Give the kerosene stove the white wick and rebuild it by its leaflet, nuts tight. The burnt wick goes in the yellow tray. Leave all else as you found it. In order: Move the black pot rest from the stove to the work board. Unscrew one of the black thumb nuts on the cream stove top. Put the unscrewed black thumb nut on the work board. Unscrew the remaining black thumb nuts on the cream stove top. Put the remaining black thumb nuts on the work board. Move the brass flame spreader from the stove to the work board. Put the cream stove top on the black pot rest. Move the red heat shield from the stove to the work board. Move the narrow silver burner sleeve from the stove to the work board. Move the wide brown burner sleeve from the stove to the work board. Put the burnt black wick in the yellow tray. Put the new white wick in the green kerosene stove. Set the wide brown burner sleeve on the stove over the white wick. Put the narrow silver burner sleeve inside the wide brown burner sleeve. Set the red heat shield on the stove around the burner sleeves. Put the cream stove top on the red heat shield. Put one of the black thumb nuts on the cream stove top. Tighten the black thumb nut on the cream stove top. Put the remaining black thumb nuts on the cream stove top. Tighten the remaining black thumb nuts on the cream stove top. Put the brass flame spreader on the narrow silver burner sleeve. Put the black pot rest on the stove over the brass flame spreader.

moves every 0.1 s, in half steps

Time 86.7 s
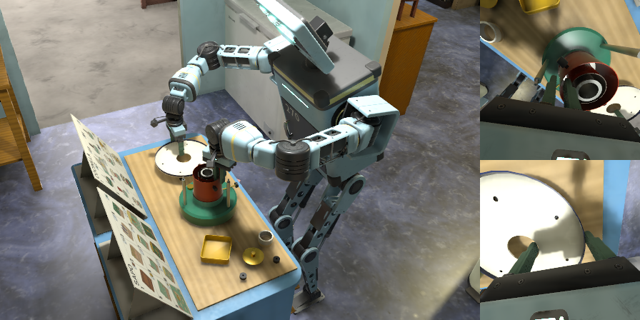C540 R439801624500600500455500589090e473726691 L488772542500600500414500552015e542702490

hold
R500500500
hold
R500494500 L500496500
R500486500 L500490500
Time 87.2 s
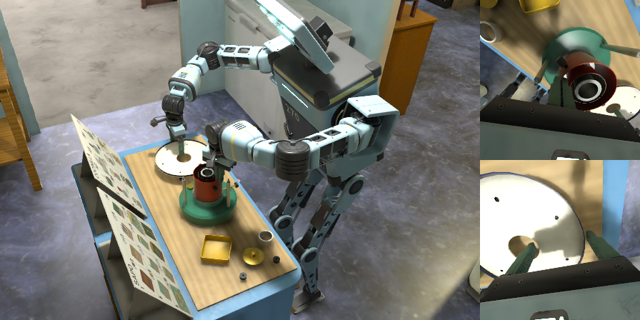C540 R439800624500600500455500589098e473726691 L488772542500600500414500552002e542702490

R502470499 L500478500
R503458495500500500462 L500466500
R510448481 L500446500
R518446463 L502428499
R529448440 L500412500
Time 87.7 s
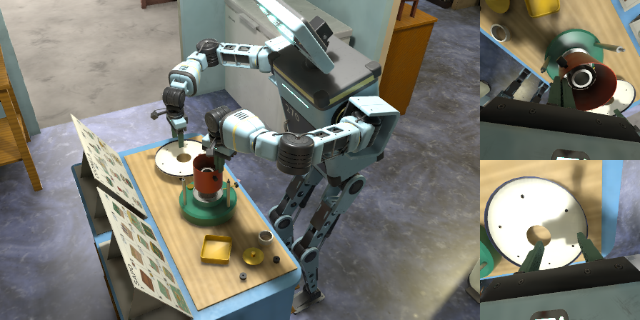C540 R442787618500600500455500589060e472722690 L489758542500600500414500552002e543696490

R539452423e478482448 L499406498e511450506
R543452412e474478437 L499416498e511456509
R544452411 L499432496e511464504
R544452411500500500500 L503454479e515482492
R544448411 L504464456e523492480
